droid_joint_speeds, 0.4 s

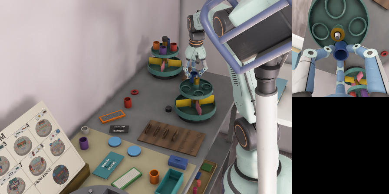R joints 55 15 97 9 62 -49, 273 -382 196, -1 1 -100, 99 -17 -1, 31, tips 0 -22 147, 21 12 146, -21 12 146. Torso joints 222. Base. Camera -8 947 1025, 30 -76 -58, -94 -35 -3

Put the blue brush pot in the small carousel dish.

[-0.01, 0.02, 0.03, 0.00, -0.06, 0.00, 0.89, 0.000, 0.000, 0.000, 0.000, 0.000, 0.000, 0.000, 0.000, 0.000, 0.000, 0.000, 0.000, 0.000]
